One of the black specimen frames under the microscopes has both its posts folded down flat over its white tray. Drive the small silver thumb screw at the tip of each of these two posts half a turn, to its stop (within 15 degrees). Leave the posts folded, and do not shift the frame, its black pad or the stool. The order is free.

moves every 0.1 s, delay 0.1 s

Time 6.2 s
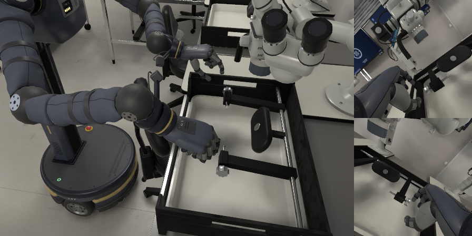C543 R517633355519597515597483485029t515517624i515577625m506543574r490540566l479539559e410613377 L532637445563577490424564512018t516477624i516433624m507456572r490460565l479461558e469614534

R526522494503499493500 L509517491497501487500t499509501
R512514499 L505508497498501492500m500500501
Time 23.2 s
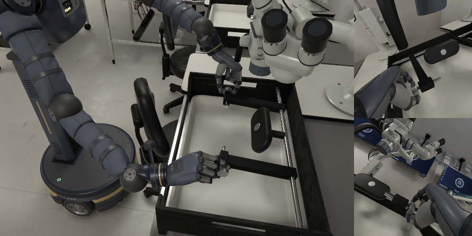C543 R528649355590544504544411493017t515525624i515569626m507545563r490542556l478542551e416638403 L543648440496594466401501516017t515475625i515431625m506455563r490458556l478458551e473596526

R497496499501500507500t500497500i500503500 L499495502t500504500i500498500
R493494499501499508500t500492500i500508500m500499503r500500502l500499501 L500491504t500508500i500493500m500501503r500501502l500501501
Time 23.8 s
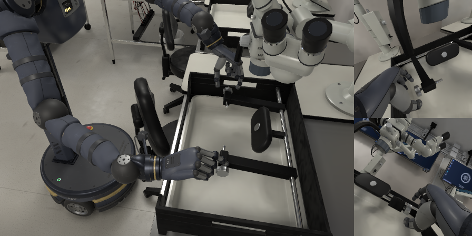C543 R523645354582557506557418491036t515512625i515582626m507544568r490541560l478540554e405639396 L543642442496594466401501516037t515488625i515417626m506456568r490460560l478460555e475593530

R472484505m499499504r500499505l500501503 L483477515m500501504r500500502e510488531
R466481507r500500502l500500502 L474475519r500500502l500501502
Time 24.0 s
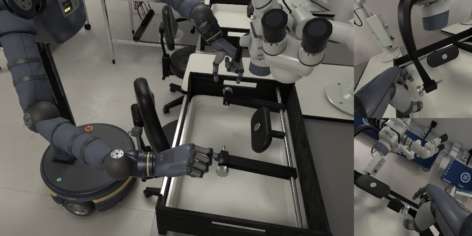C543 R519642354581558507558419491038t515511624i515583626m507544572r490541563l478539557e400639394 L541638444496594466401501516039t515490624i515416626m506456572r490460562l479460557e477590534

R470483507m500500501r500500502 L475479517r500500502
R479488505 L482485511m500500501r500500502l501500501
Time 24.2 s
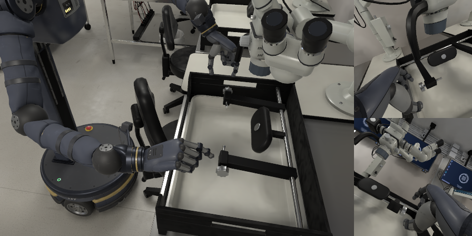C543 R511639356581558506558419491038t515511624i515583626m506543574r490540565l478540558e391640392 L536633448496594466401501516039t515490624i515416626m506457573r490460563l478461559e479587542

R491495502l501500501 L492493504t500499500r500500502
Rl501500501
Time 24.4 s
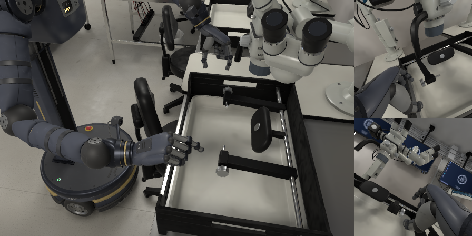C543 R506635357582557506558419491038t515510624i515583626m506543574r490540566l478539559e385640391 L532629451496594466401502516039t515490624i515416626m506457574r490460565l478461559e480586547

hold
hold
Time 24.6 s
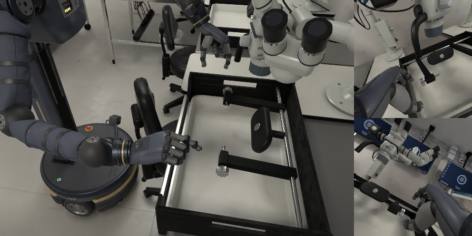C543 R506635357581558507558419491038t515510624i515583626m506543574r490540566l479539559e384640391 L532629451496594466401501516038t515490624i515416626m506457574r490460566l479461559e480586547

hold
hold
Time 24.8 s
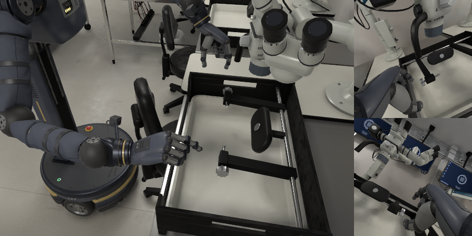C543 R506635357581558507558419491038t515510624i515583626m506543574r490540566l479539560e384640391 L532629451496594466401501516038t515490624i515416626m506457574r490460566l479461560e480586547

hold
hold
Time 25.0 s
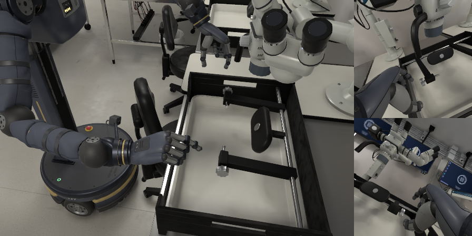C543 R506635357582558507558419491038t515510624i515583626m506543574r490540566l479539560e384640391 L531628451496594466401501516038t515490624i515416626m506457574r490460566l479461560e480586547

L500500501
hold
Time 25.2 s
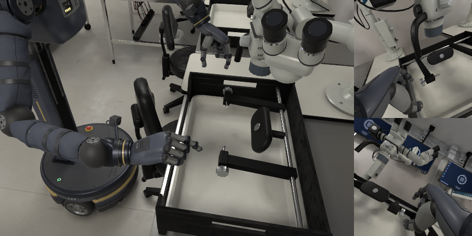C543 R506635357581558507558419491038t515510624i515583626m506543574r490540566l479539560e384640391 L532629451496594466401501516038t515490624i515416626m506457574r490460566l479461560e480586547

hold
hold
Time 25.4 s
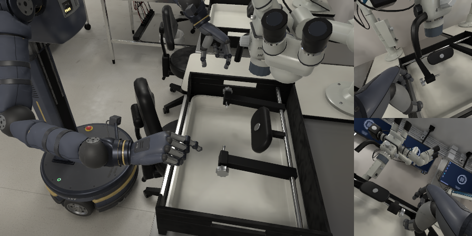C543 R506635357582558507558419491038t515510624i515583626m506543574r490540566l479539560e384640391 L532629451496594466401501516038t515490624i515416626m506457574r490460566l479461560e480586547

hold
hold
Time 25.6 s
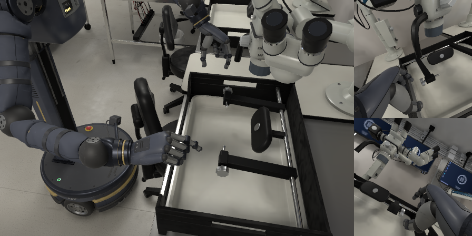C543 R506635357582558507558419491038t515510624i515583626m506543574r490540566l479539560e384640391 L532629451496594466401501516038t515490624i515416626m506457574r490460566l479461560e480586547

hold
hold
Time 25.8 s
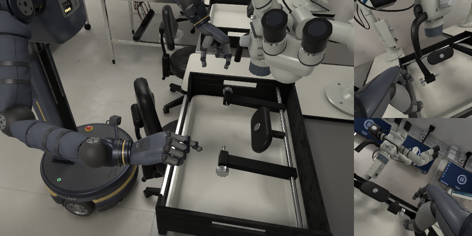C543 R506635357582558507558419491038t515510624i515583626m506543574r490540566l479539560e384640391 L532629451496594466401501516038t515490624i515416626m506457574r490460566l479461560e480586547

hold
hold
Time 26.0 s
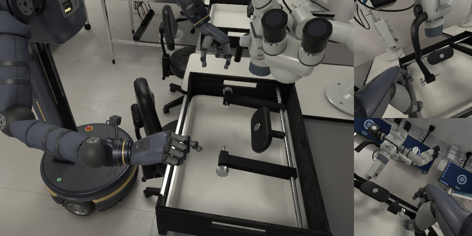C543 R506635357582558507558419491038t515510624i515583626m506543574r490540566l479539560e384640391 L532629451496594466401501516038t515490624i515416626m506457574r490460566l479461560e480586547

done
